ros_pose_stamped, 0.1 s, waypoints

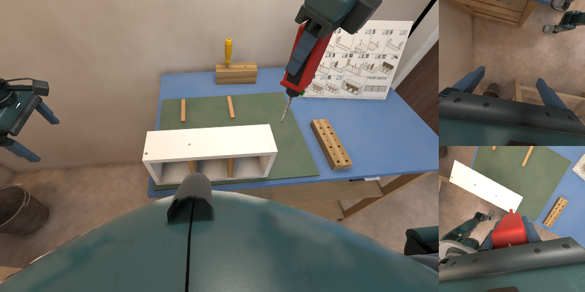R 412 -184 1208, 16 13 -98, 63 -78 0, 42. L 457 402 1009, 1 -1 -100, -100 2 -1, 110. Base. Head -6 54. Camera 103 -8 1401, 58 -6 -81, -10 -99 0
right_pose: {position: {x: 0.4119, y: -0.1844, z: 1.2080}, orientation: {x: -0.938, y: -0.332, z: -0.099, w: 0.035}}
right_gripper: {position: 0.0418}
left_pose: {position: {x: 0.4570, y: 0.4021, z: 1.0088}, orientation: {x: 0.701, y: -0.713, z: 0.007, w: 0.002}}
left_gripper: {position: 0.1096}
base: {forward: 0.0000, left: 0.0000, turn_left: 0.000}
head: {pan: -0.102, tilt: 0.942}

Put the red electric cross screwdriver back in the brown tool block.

right_pose: {position: {x: 0.4119, y: -0.1844, z: 1.2279}, orientation: {x: -0.936, y: -0.335, z: -0.100, w: 0.035}}
right_gripper: {position: 0.0318}
left_pose: {position: {x: 0.4568, y: 0.4023, z: 1.0087}, orientation: {x: 0.701, y: -0.713, z: 0.008, w: 0.001}}
base: {forward: -0.0001, left: -0.0003, turn_left: 0.001}
head: {pan: -0.087, tilt: 0.937}
